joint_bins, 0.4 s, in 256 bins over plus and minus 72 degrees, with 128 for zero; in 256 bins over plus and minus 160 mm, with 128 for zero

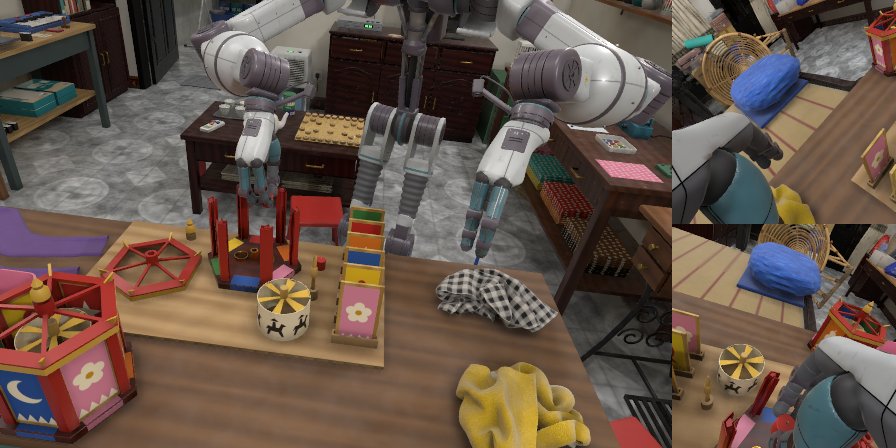R joints 70 34 -65 97 -134 71 -124, 749 -42 207, -10 17 -98, 99 9 -8, 15, tips 21 39 153, 31 75 154, 5 74 154. L joints 67 59 -50 97 55 -69 32, 766 393 302, 0 0 -100, -100 0 0, 119, tips 22 14 152, 30 -130 154, 6 -130 154. Torso joints 550. Camera 1465 425 694, -77 -33 -54, -44 89 8

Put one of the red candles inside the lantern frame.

121 126 123 121 119 117 128 1 128 128 128 128 128 128 128 128 128 128 128 128 128 128 128 128 255 128 128 128 128 128 128 128 128 128 128
